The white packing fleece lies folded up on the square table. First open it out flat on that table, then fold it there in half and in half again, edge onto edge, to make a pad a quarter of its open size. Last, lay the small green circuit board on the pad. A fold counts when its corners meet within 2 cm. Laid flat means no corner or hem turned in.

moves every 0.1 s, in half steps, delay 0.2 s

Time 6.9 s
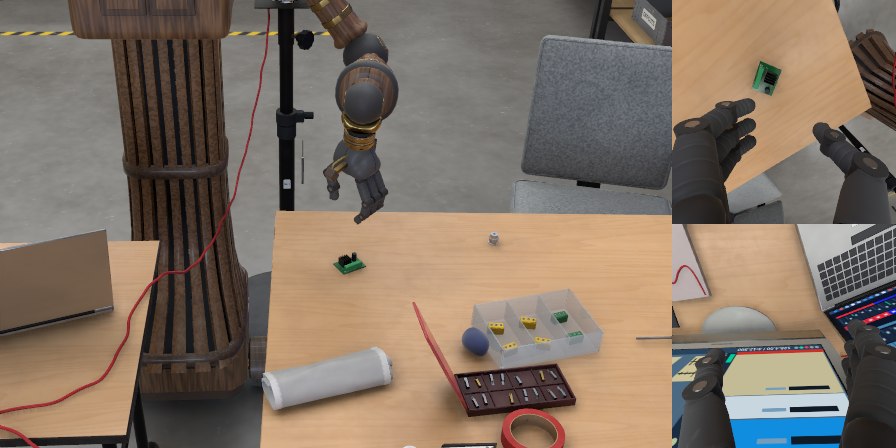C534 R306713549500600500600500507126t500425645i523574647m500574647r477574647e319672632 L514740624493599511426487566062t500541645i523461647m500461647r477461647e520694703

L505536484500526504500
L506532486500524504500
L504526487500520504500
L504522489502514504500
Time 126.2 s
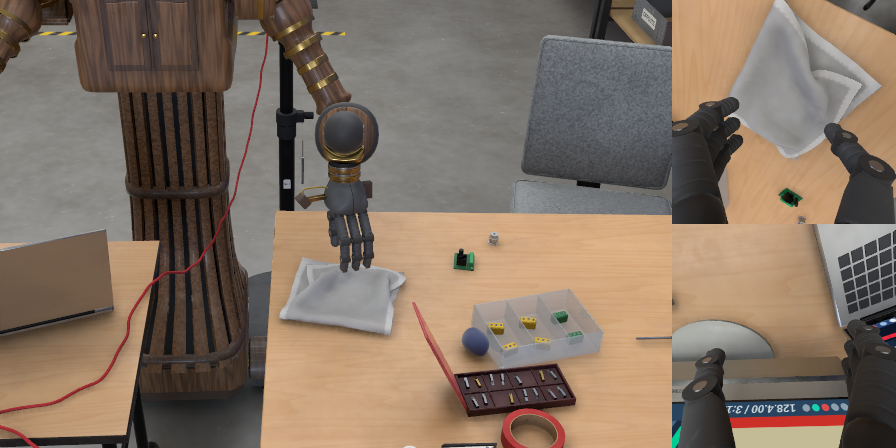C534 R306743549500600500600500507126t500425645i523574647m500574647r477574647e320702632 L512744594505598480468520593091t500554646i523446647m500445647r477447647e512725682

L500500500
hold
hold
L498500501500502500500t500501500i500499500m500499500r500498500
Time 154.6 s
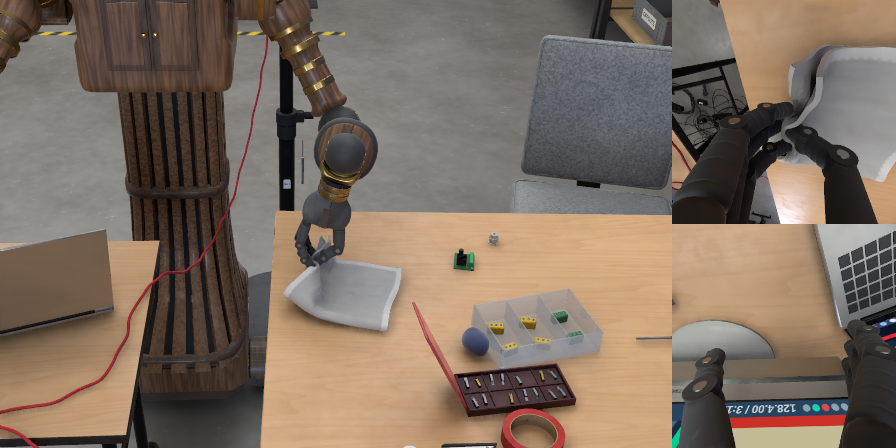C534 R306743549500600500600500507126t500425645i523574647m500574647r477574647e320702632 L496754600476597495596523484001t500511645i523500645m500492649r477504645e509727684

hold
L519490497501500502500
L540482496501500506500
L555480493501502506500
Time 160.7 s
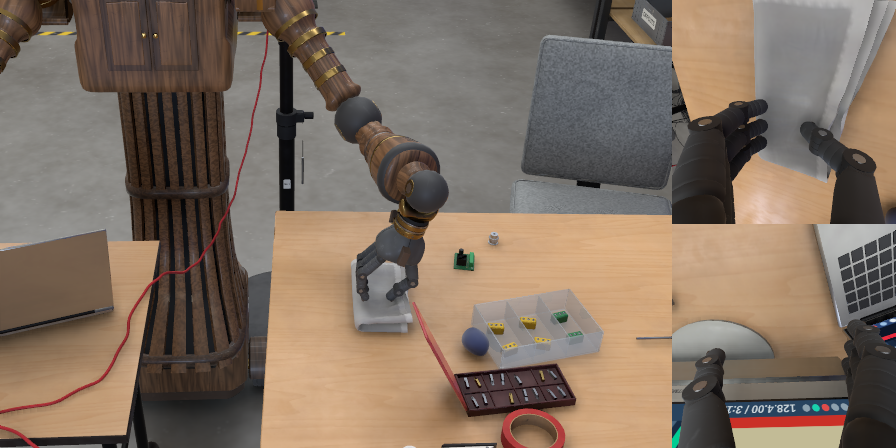C534 R306743549500600500600500507126t500425645i523574647m500574647r477574647e320702632 L529759585469595500595531503033t500526645i523475647m500476647r477475647e518712665

L496480500502476495500t500493498i500504499m500503499r500503499
L493488499502470495500t500499500i500501500m500501500r500501500
L491490500503466496500t500502500
L490492498501464497500t500503501
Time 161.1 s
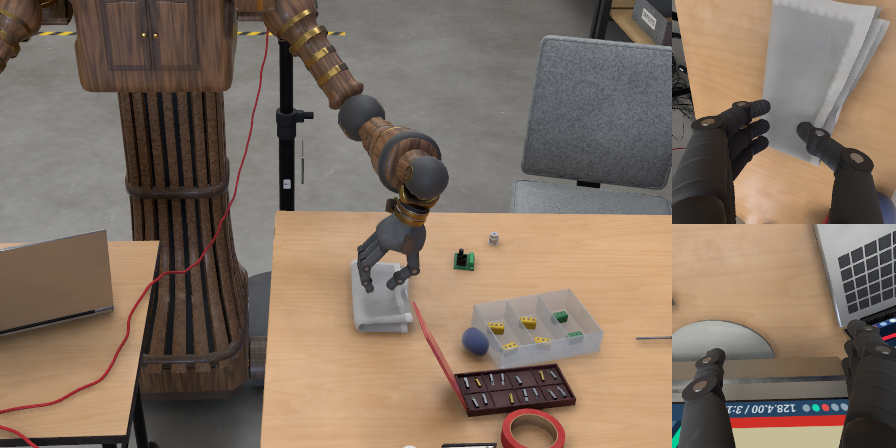C534 R306743549500600500600500507126t500425645i523574647m500574647r477574647e320702632 L528754584472596496594528518026t500521644i523478646m500477646r477477646e519712668

L492492497501464497500
L493492499501464497500
L491492500501464497500
L491492500499466498500
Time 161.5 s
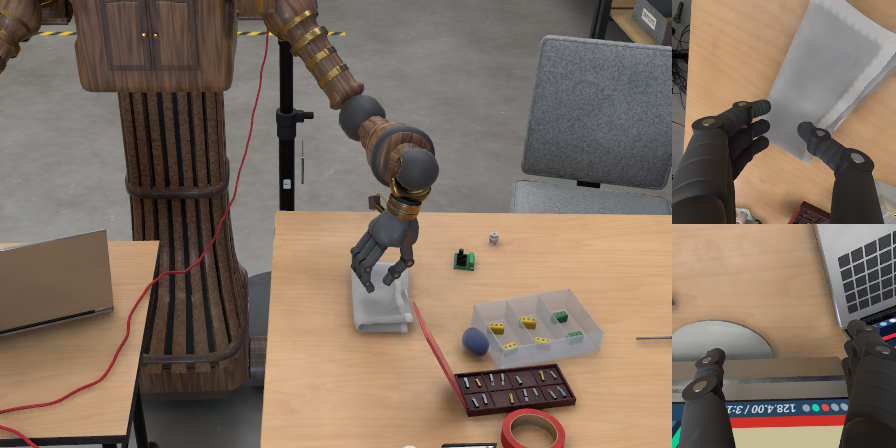C534 R306743549500600500600500507126t500425645i523574647m500574647r477574647e320702632 L527752584477597489586526544030t500524645i523477646m500477646r477476646e520714671

L492490497497466499500
L493492499498464501500
L490492498498464501500
L490492498498464501500
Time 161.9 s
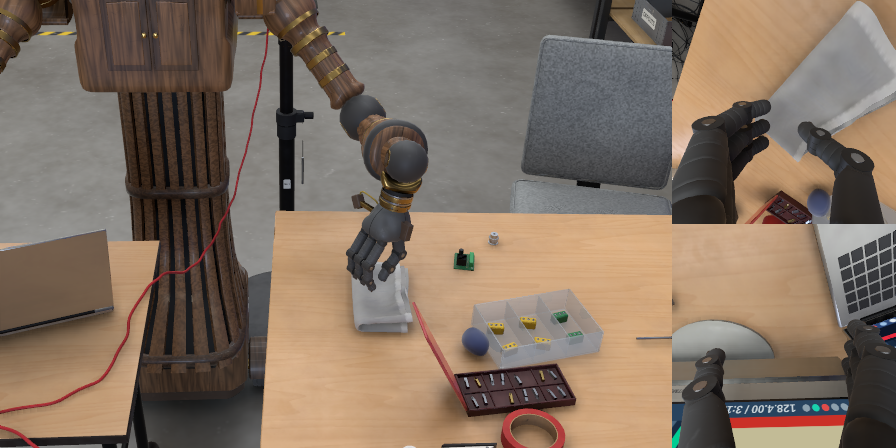C534 R306743549500600500600500507126t500425645i523574647m500574647r477574647e320702632 L525751583481597483571526565030t500524645i523477646m500477646r477476646e520716675

L491492500498464501500
L493492499498466501500
L493492499496466502500
L490492498496466502500
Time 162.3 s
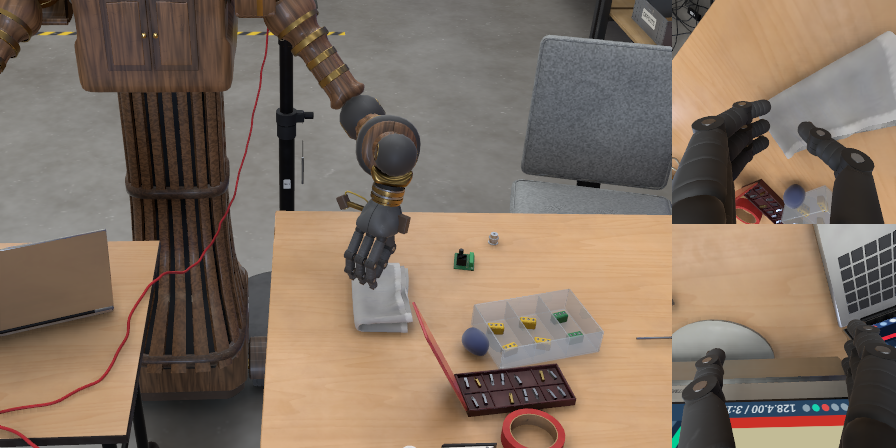C534 R306743549500600500600500507126t500425645i523574647m500574647r477574647e320702632 L523749583486596477551527582030t500524645i523477646m500477646r477476646e520717678

L493492499497468504500
L493494499497474504500
L496496500496482502500
L497498499498490501500
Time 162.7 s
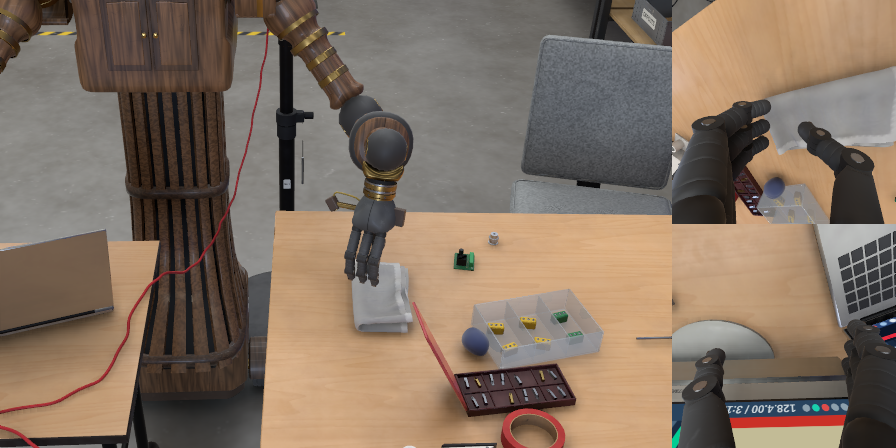C534 R306743549500600500600500507126t500425645i523574647m500574647r477574647e320702632 L522748582490595472530530591030t500524645i523477646m500477646r477476646e520719680

L500498500
hold
hold
L509508500492502502500
L519516502485502505500
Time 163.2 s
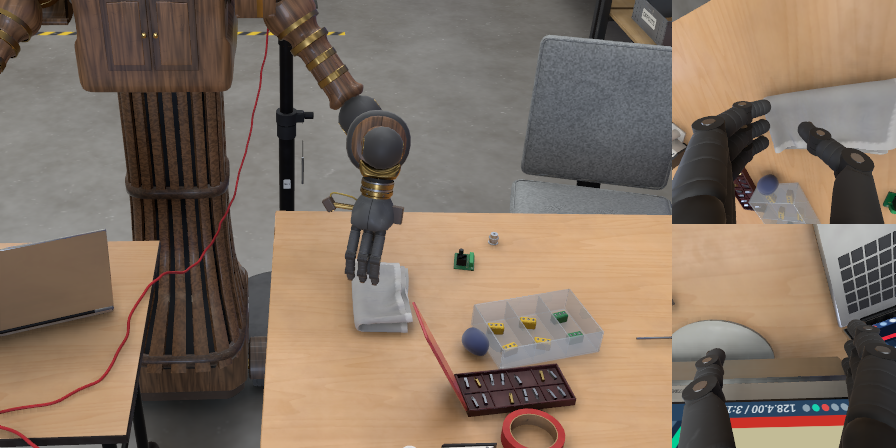C534 R306743549500600500600500507126t500425645i523574647m500574647r477574647e320702632 L521748582491595471526531592030t500524645i523477646m500477646r477476646e520719680

L525522505481504507500
L527526504479504506500
L523528502480502505500
L515528499487502504500
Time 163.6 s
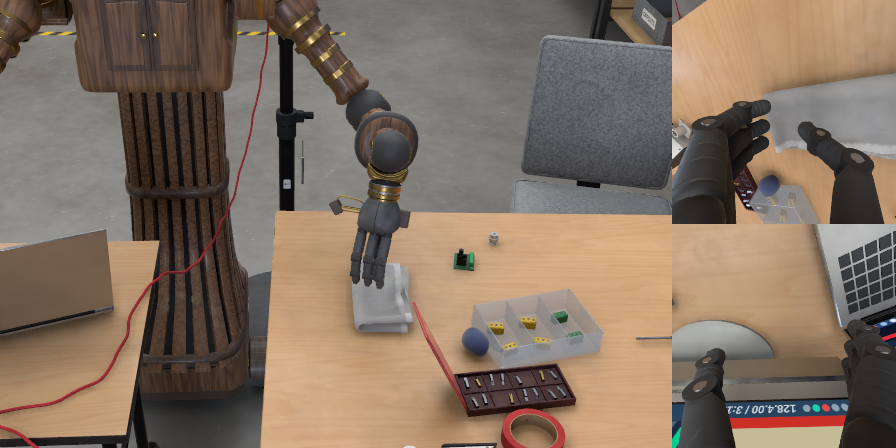C534 R306743549500600500600500507126t500425645i523574647m500574647r477574647e320702632 L525751582487591461526541587030t500524645i523477646m500477646r477476646e526717690

L507528496492502502500
L501526497
L498526496
L496526493
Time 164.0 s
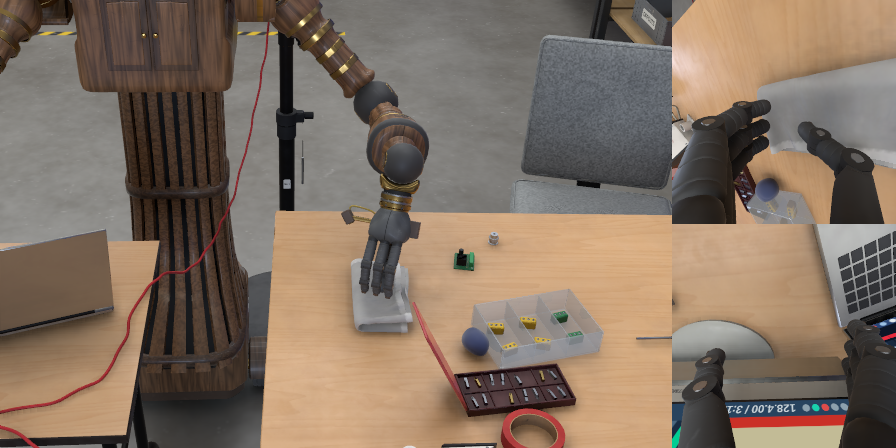C534 R306743549500600500600500507126t500425645i523574647m500574647r477574647e320702632 L528758581484587453527550583030t500524645i523477646m500477646r477476646e527717694

L490514476
L484504459
L478500446
L475500441
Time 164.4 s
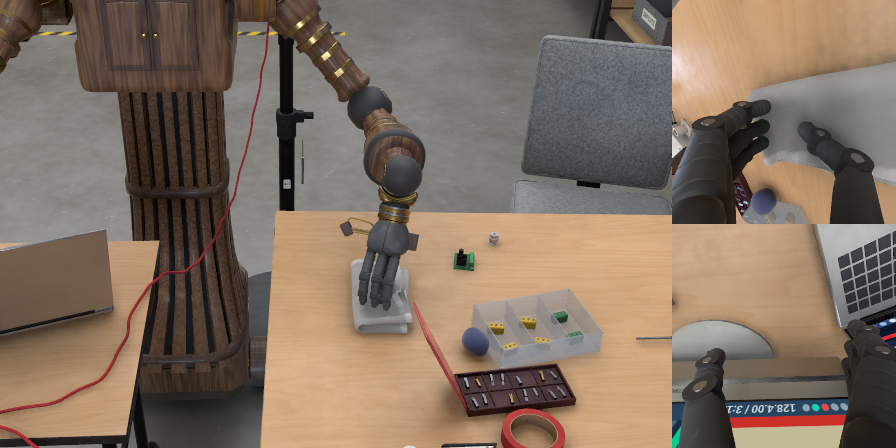C534 R306743549500600500600500507126t500425645i523574647m500574647r477574647e320702632 L527762578484587453526550582030t500524645i523477646m500477646r477476646e522720688

L474498439
L475498441
L475500441
L474500439t500501501
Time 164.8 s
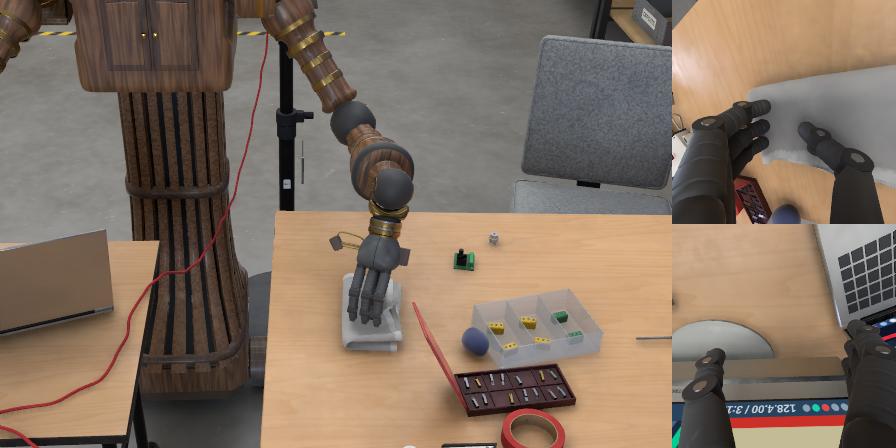C534 R306743549500600500600500507126t500425645i523574647m500574647r477574647e320702632 L521762565484587453527550583030t500524645i523477646m500477646r477476646e512722674

L472500440
L475500441
L475498441
L475498441
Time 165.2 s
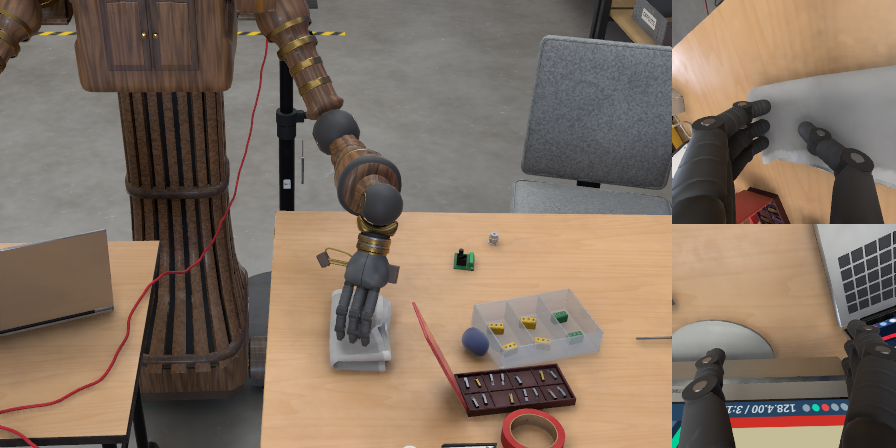C534 R306743549500600500600500507126t500425645i523574647m500574647r477574647e320702632 L516762552484587453527550583030t500525645i523477646m500477646r477476646e503718660

L475500441
L475500441
L474500439
L475500441
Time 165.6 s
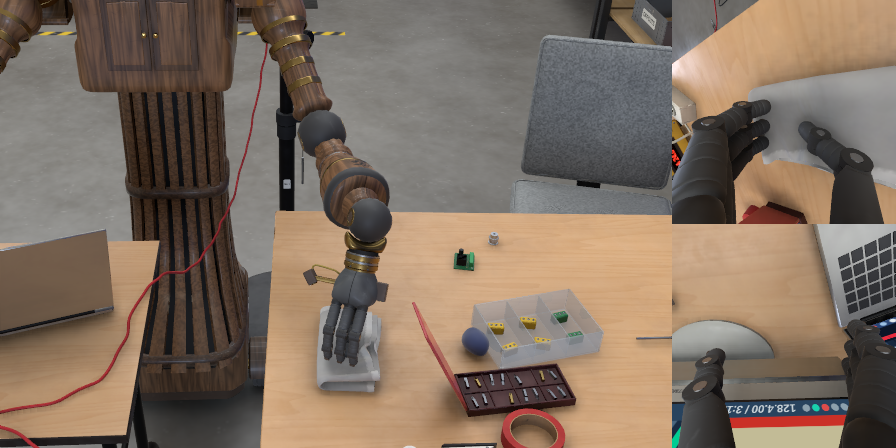C534 R306743549500600500600500507126t500425645i523574647m500574647r477574647e320702632 L510762538484587453526550583030t500525645i523477646m500477646r477476646e496711647

L478500446
L482500455t500500499
L490500476
hold
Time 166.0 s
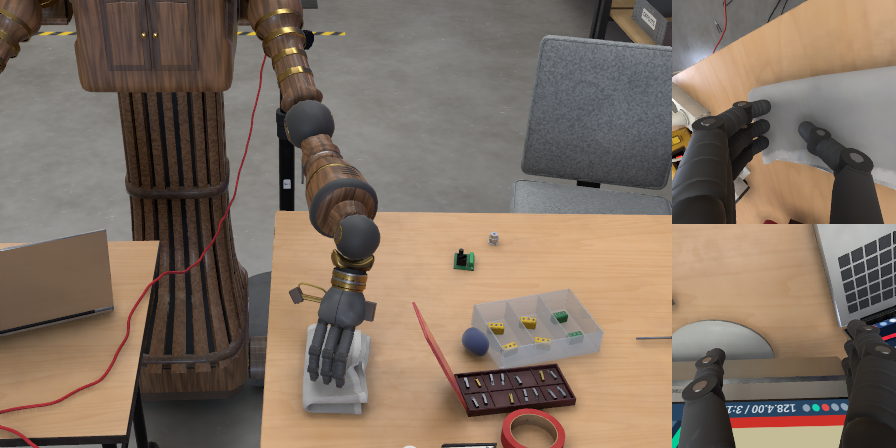C534 R306743549500600500600500507126t500425645i523574647m500574647r477574647e320702632 L505762526484587453527550583030t500525645i523477646m500477646r477476646e491696634

hold
hold
hold
Lt500500501
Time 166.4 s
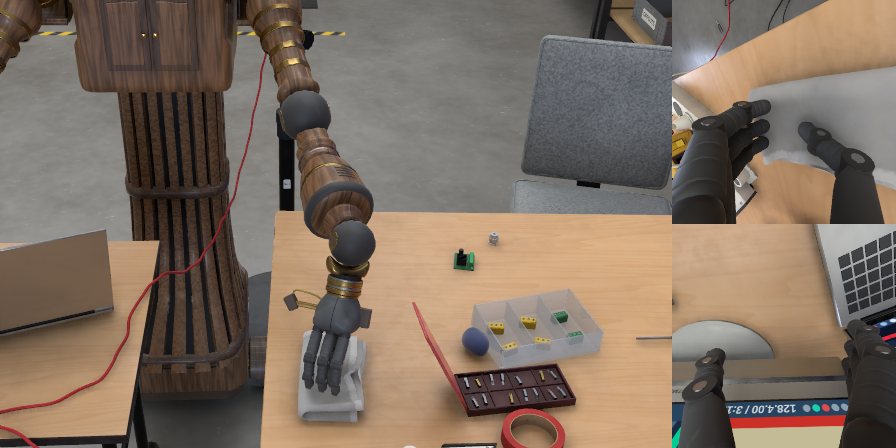C534 R306743549500600500600500507126t500425645i523574647m500574647r477574647e320702632 L504762524484587453527550583030t500524644i523477646m500477646r477476646e491694633

hold
Lt500501501
L502486504
L503466510t500502500i500499500m500499500
L508454521501498502500t500511500i500490500m500491500r500491500
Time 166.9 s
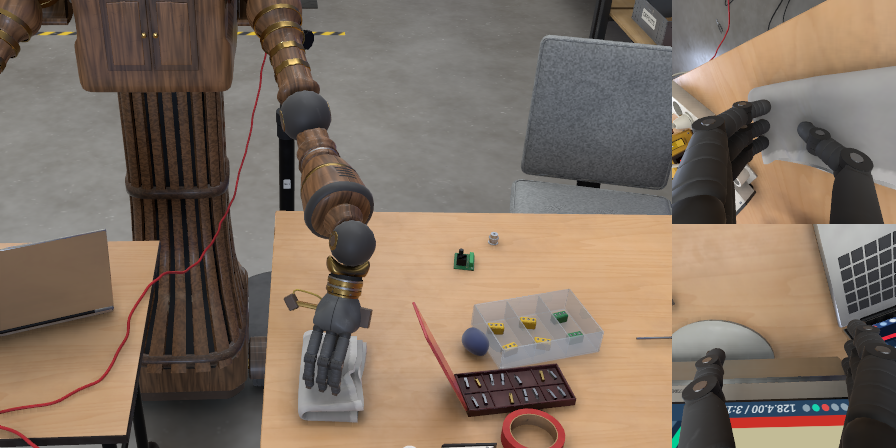C534 R306743549500600500600500507126t500425645i523574647m500574647r477574647e320702632 L504761524485587453526550583030t500524645i523477646m500477646r477476646e491696634

L513450530505496502500m500490500
L520456539512490501500r500492500
L529468550516482501500t500504500i500496500r500496500
L537476560521476501500
